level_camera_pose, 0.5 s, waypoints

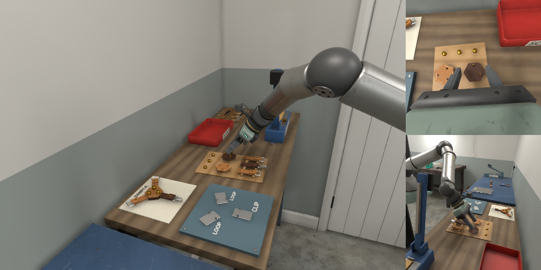R 91 455 875, -60 77 22, 35 0 94, 56. Base. Camera 516, -2 41 91, 100 5 0
R523614469440577522535500594056 B500500500

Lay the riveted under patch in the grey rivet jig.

R523620469441578522534500594056
